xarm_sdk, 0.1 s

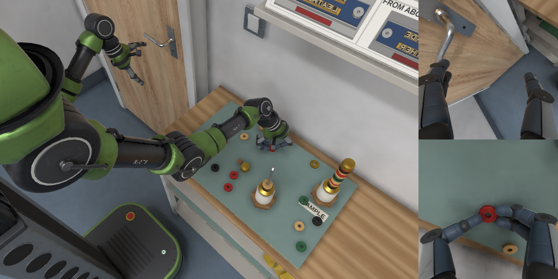R 672 -308 816, 3 -4 -100, -57 82 -5, 20, tips 0 -18 128, 12 19 131, -12 18 131. L 530 258 997, 64 10 -76, -61 -53 -59, 126, tips 0 75 145, 12 -74 147, -12 -74 147. Base. Camera 80 -552 1775, 39 39 -83, 68 -73 -2
right.set_servo_cartesian([672.1, -307.6, 816.4, -177.0, -0.1, -145.3])
right.set_gripper_position(133)
right.move_thumb(0.0, -18.2, 128.3)
right.move_index(11.5, 19.1, 130.8)
right.move_middle(-11.5, 18.3, 130.5)
left.set_servo_cartesian([529.8, 258.4, 997.3, -142.2, -16.3, -61.3])
left.set_gripper_position(850)
left.move_thumb(0.0, 75.2, 145.4)
left.move_index(11.5, -74.1, 146.5)
left.move_middle(-11.5, -74.1, 146.5)
base.move(0.0, 0.0, 0.0)

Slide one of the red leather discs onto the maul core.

right.set_servo_cartesian([672.2, -307.6, 831.6, -177.1, -0.1, -145.2])
right.set_gripper_position(32)
right.move_thumb(0.0, -11.1, 125.3)
right.move_index(11.5, 12.1, 127.9)
right.move_middle(-11.5, 12.4, 127.6)
left.set_servo_cartesian([529.9, 258.4, 997.3, -142.2, -16.3, -61.3])
base.move(0.1, 0.0, 0.0)
